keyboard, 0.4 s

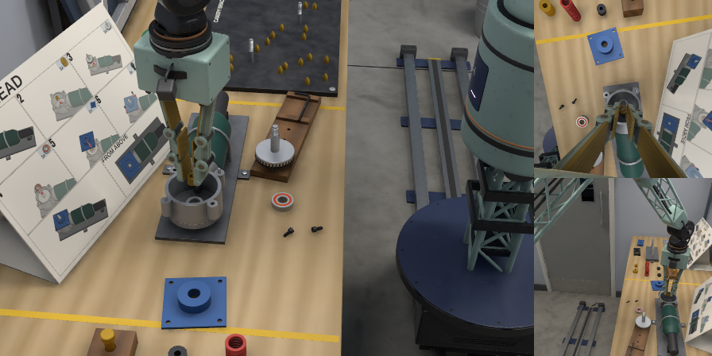R -121 772 911, 0 100 0, -93 0 37, 16. Camera 889, 0 66 75, 100 0 0

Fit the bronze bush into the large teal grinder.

> f3 w1 x16
